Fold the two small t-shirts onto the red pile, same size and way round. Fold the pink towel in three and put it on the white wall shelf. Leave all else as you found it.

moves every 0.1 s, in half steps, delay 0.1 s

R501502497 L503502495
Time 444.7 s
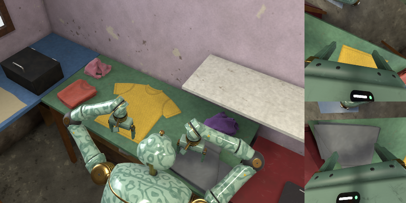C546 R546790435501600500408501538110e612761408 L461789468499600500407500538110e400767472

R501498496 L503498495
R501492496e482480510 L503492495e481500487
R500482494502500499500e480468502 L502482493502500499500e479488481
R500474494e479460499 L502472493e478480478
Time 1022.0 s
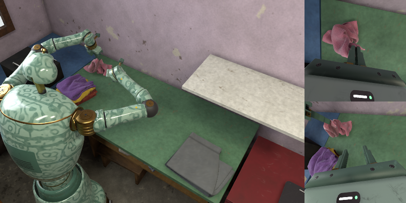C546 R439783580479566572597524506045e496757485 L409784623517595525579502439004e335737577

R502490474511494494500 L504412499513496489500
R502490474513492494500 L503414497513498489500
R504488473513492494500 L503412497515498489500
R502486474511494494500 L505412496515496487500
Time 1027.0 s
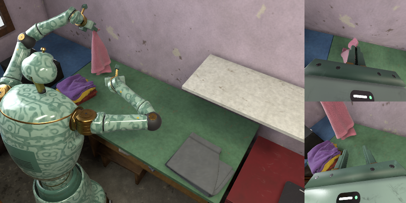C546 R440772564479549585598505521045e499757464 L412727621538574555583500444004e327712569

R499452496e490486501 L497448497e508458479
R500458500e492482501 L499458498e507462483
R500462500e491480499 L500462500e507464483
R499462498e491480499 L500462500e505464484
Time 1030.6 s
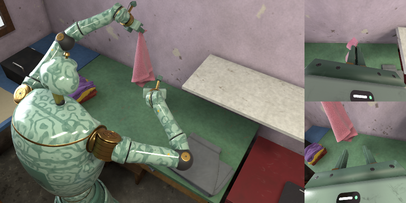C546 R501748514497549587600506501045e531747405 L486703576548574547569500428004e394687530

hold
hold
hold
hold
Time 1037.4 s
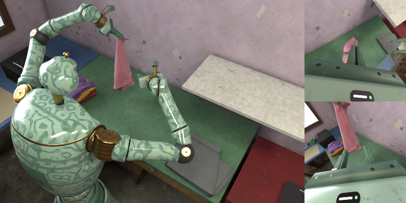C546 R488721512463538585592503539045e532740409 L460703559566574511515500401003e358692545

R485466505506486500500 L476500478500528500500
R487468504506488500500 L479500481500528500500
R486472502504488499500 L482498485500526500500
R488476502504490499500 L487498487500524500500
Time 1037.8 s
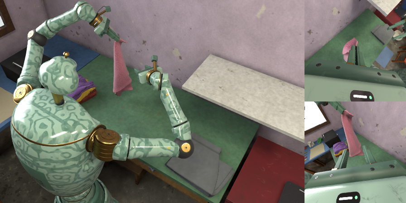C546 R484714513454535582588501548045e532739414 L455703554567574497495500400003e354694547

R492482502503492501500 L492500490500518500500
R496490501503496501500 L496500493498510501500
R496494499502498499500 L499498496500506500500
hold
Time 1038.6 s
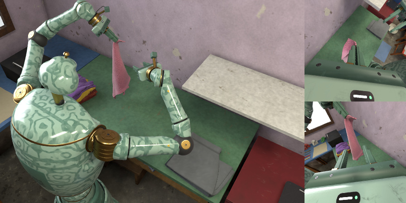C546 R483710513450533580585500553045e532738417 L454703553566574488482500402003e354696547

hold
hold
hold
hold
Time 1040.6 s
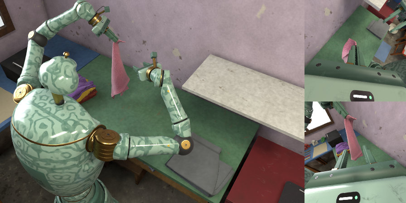C546 R483710513450533580585500553045e532738417 L454703553566574488483500402003e354696547

hold
hold
hold
hold
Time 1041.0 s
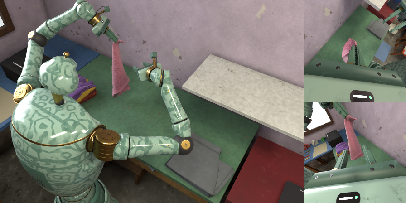C546 R483710513450533580585500553045e532738417 L454703553566574488483500402003e354696547

hold
hold
hold
hold
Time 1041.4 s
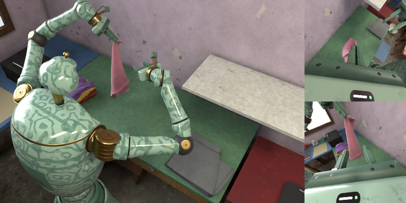C546 R483710513450533580585500553045e532738417 L454703553566574488483500402003e354696547

hold
hold
hold
hold
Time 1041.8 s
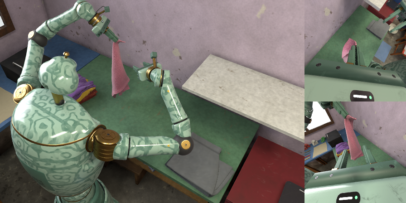C546 R483710513450533580585500553045e532738417 L454703553566574488483500402003e354696547

hold
hold
hold
hold
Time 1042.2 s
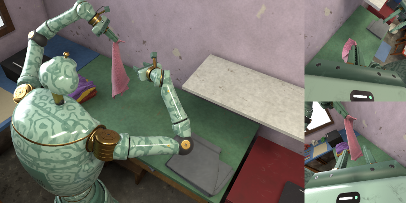C546 R483710513450533580585500553045e532738417 L454703553566574488483500402003e354696547

hold
hold
hold
hold
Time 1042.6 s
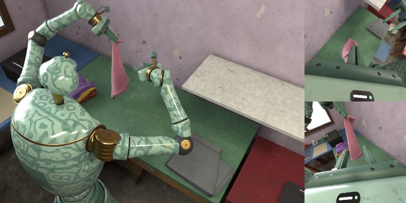C546 R483710513450533580585500553045e532738417 L454703553566574488483500402003e354696547

hold
hold
hold
hold
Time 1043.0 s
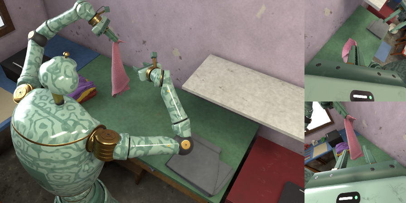C546 R483710513450533580585500553045e532738417 L454703553566574488483500402003e354696547

hold
hold
hold
hold
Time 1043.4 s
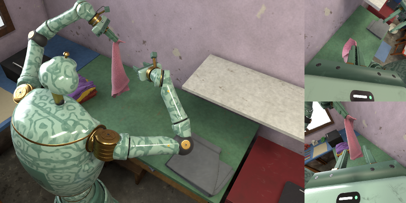C546 R483710513450533580585500553045e532738417 L454703553566574488483500402003e354696547

hold
hold
hold
hold
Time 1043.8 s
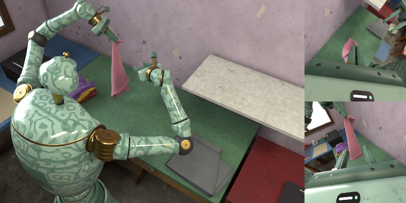C546 R483710513450533580585500553045e532738417 L454703553566574488483500402003e354696547

hold
hold
hold
hold
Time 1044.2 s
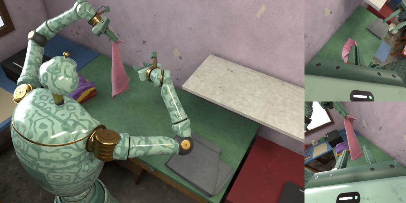C546 R483710513450533580585500553045e532738417 L454703553566574488483500402003e354696547

hold
hold
hold
hold
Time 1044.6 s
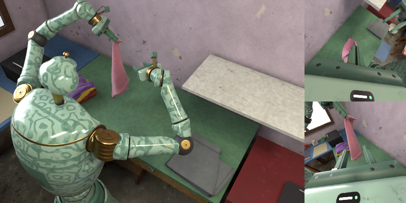C546 R483710513450533580585500553045e532738417 L454703553566574488483500402003e354696547

hold
hold
hold
hold
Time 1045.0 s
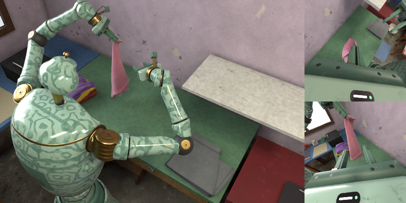C546 R483710513450533580585500553045e532738417 L454703553566574488483500402003e354696547

hold
hold
hold
hold
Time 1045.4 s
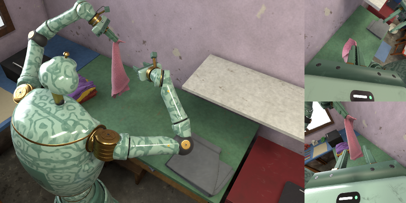C546 R483710513450533580585500553045e532738417 L454703553566574488483500402003e354696547

hold
hold
hold
R499498503496500506500 L497498499500502500500
R496498508492502513497 L497498497500504500500
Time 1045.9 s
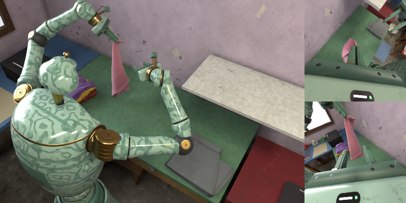C546 R483710513450533580585500553045e532738417 L454703553566574488483500402003e354696547

R494498513488502521500 L497500497500508500500
R492496515483502526500 L497500497500510500500
R491496518482504529500 L499498496500512500500
R491496518484504528500 L499498496500512500500
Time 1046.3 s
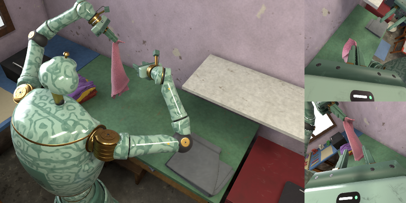C546 R482710516446533577584518551042e531738421 L453703552566574485478500403003e354696548

R493496517484504528500 L497500497501510502500
R493498517482504529500 L497498497500510500500
R490496516482504529500 L496498495500510500500
R490496516482502529500 L496500495500512500500
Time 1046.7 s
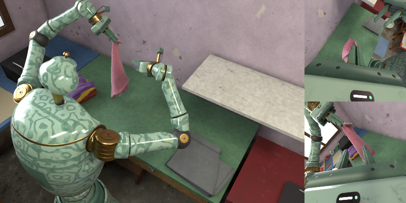C546 R480709520441531575579543544042e530739427 L453703552564574480470500405003e356696548

R492496515484502528500 L497498497500512500500
R493496517484504528497 L499498496500510500500
R493494517482504529497 L499500496500510500500
R490494516482504529500 L497500497500512500500
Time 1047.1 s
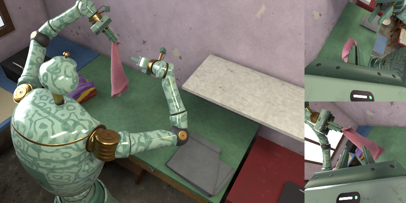C546 R478709524436528572568565535039e528741431 L452703551562574475462500408003e357696548

R492494515484504528500 L497498497500512500500
R492494515484504528500 L499498496500510500500
R492496515480502528500 L498498494500510500500
R492496513479500526500 L496500495500510500500
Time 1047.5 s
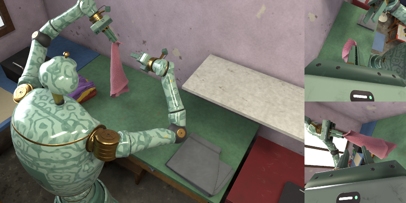C546 R477707528433523570552582523039e527743436 L452703551559574469454500411003e359696548

R492496513478500524500 L497500497500510500500
R490496514476500523500 L499498496500510500500
R492496513476500523500 L499498496501510502500
R492496513476500524500 L497498497500510500500
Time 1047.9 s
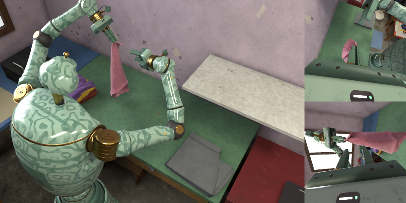C546 R475707531428522566535593507039e525742440 L452703550557574465448499415003e361696547

R492496513476500524500 L497498497500510500500
R491494511478500524500 L497500497500510500500
R491494511478500524500 L496500495502510499500
R494494513476500524497 L499498496502510499500
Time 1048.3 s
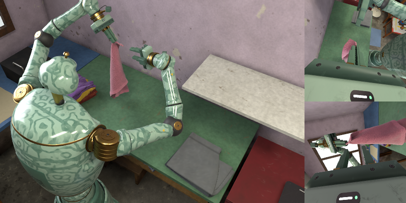C546 R473706534424520562517598489039e523741444 L451703550554574461442499419003e363696547

R492494513476500524497 L499498496500510500500
R492496513476500524500 L497498497500510500500
R491496511476500523500 L496498495500510500500
R491494511476500523500 L496498495500510500500
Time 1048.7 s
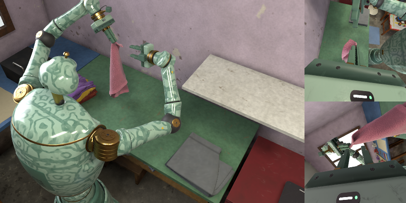C546 R471705537420517558499596471036e521741448 L451703549551574457436500423003e364695547

R492494509480500521500 L499500496500510500500
R494496508483502518500 L499500496500508500500
R496496506488502514500 L497498499500506500500
R495498504490500509500 L497498499
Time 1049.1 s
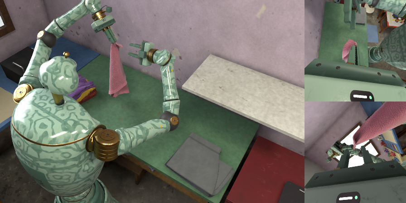C546 R470704540418513556484588456036e519741451 L451703549548574453431500428003e366695546

R496498501
R498498501499500503500
hold
hold
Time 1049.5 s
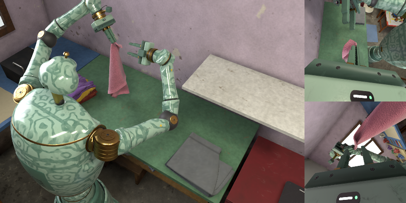C546 R469704540418512555480585452036e518741452 L451703549547574453430500429003e367695546

hold
hold
hold
hold
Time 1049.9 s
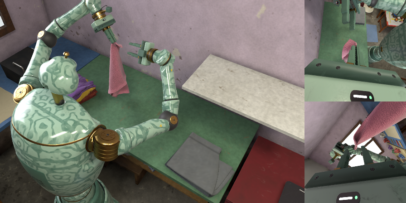C546 R469704541418512555480585452036e518741452 L451703549547574453430500429003e367695546

hold
hold
hold
hold
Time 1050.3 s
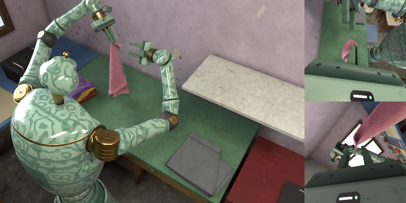C546 R469704541418512555480585452036e518741452 L451703549547574453430500429003e367695546

hold
hold
hold
R490502503
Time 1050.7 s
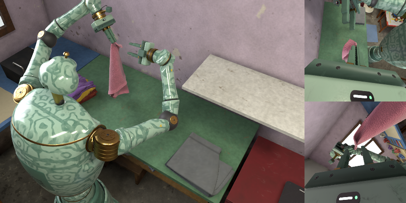C546 R469704541418512555480585452036e518741452 L451703549547574453430500429003e367695546

R478504511500500500497
R467506521
R461506528
R462506525
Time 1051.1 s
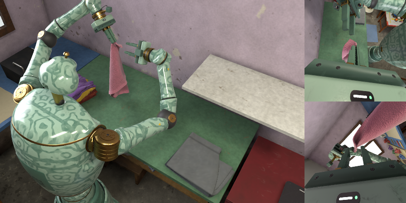C546 R464705544417512555480585452033e516742454 L451703549547574453430500429003e367695546

R465506522
R476504516
R484502509502500499497
R490502503
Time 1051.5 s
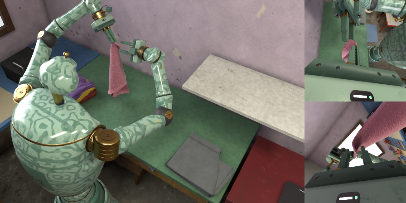C546 R458706549417512555480585452033e513742459 L451703549547574453430500429003e367695546

hold
hold
R499498498500500500470
hold
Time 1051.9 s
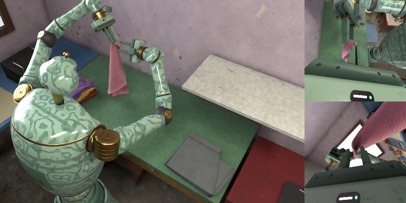C546 R457707549417512555480586452015e512742460 L451703549547574453430500429003e367695546

hold
hold
hold
hold
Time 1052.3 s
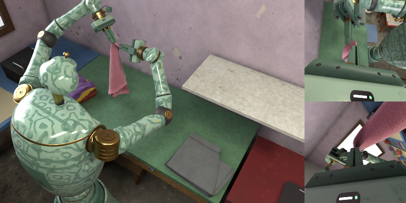C546 R457707549417512555480586452003e512742460 L451703549547574453430500429003e367695546

hold
hold
hold
hold
hold
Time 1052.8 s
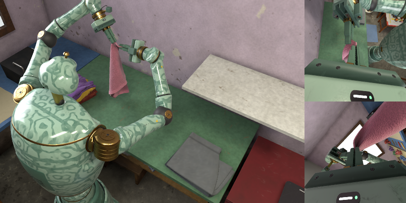C546 R457707549417512555480586452003e512742460 L451703549547574453430500429003e367695546

hold
hold
L499498498500502500511
hold
hold
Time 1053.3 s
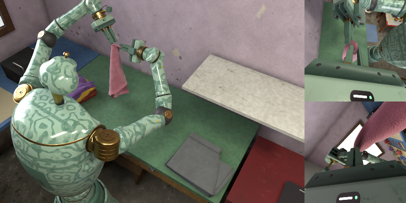C546 R457707549417512555480586452003e512742460 L451703549547574452429499429014e367695546

L499500498
hold
hold
L496496501500500500504
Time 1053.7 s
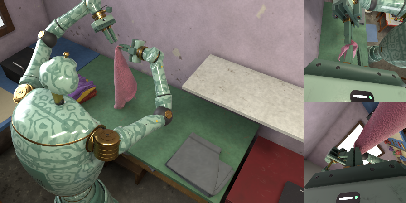C546 R457707549417512555480586452003e512742460 L451703548547574452429500429014e367695546

R499498498503498497500 L490484508
R499498498508494491500 L483472514500500500512
R500498494515490487500 L479460519
R503496491522488482500 L474456523502498499504
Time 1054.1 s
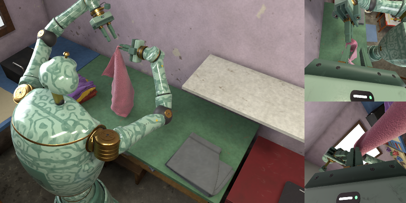C546 R457707549416513553485588455003e512741460 L448699551547574452429499429029e367693545

R505496490523486480500 L473470519499498498500
R503496489523486480500 L471490516497498497500
R501496491521486481500 L469500514496498495500
R503496491521484481500 L468506512496496495500
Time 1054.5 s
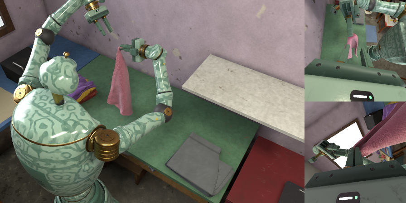C546 R458706547413516547502596471003e512738461 L442694555549573452430500428033e366689543

R503494489523484480500 L470510510496496495500
R505494488523486480500 L471512509496496495503
R505494490523486480500 L471514509496496495500
R505494490523486480500 L470518510496496493500
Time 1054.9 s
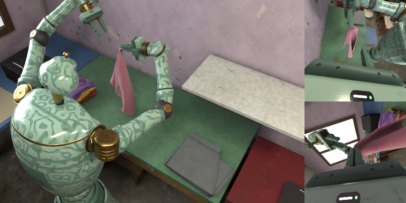C546 R459705545411522540519598489002e512734462 L436696558554569452433501426036e357694546

R503494491520486479500 L470520510496496493500
R503494491520486479500 L471520509496496495500
R503494489523486480500 L475522508496496495500
R505494490523486480500 L475524508496496493503
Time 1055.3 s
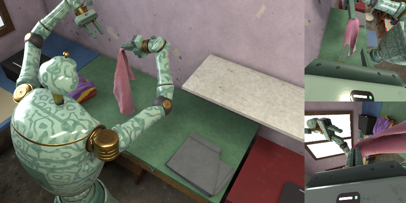C546 R460704543411529534534594508002e511728462 L429701560559565452435502424036e348700549

R505494490523486480500 L477526507494498494500
R501496491523484480500 L477526507494498496500
R501494491523484480500 L481526506496496495500
R503494491521486481500 L482526504496496493500
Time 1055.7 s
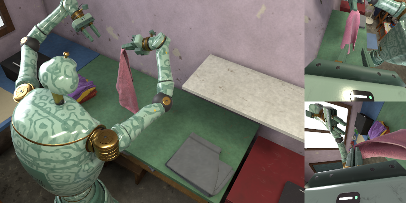C546 R461703541412537530545585528002e511723463 L425707562563561451437502422039e340706550

R501496491521486481500 L484526503496496493500
R501496491523486480500 L486528502494494494500
R501496491523486480500 L488530502493494492500e465524495
R501494491523486480500 L486532502495494491500
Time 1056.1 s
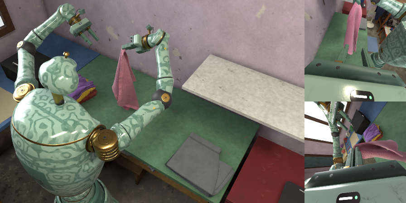C546 R462703539415545528553571547002e510718463 L421713563568555451441502419039e333713550

R501496491523486480500 L485534501493494492500
R501496491521486481500 L487538498493494492500
R500496494521486481500 L487542500493494492500
R500496494523486480500 L487542500492494490500
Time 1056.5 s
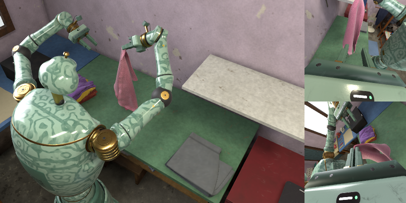C546 R462702538419552527556553564002e510714462 L419722563574548452445502417039e325719548

R499496492523484480500 L489544497494496489500
R501494491523484480500 L489546497495496491500
R502496493521486481500 L489548497493494492500
R502496493521486481500 L491552497493494492500
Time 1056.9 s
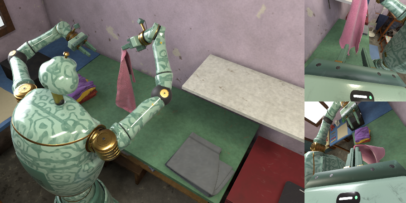C546 R462701536424559528554532578002e510710461 L416732563579540453448502414039e318725545

R500494494523486480500 L492552494493494492500
R500496494523486480500 L492552494495494491500
R500496494520488483500 L494548496496494493500
R500496494517490486500 L496542495496496495500
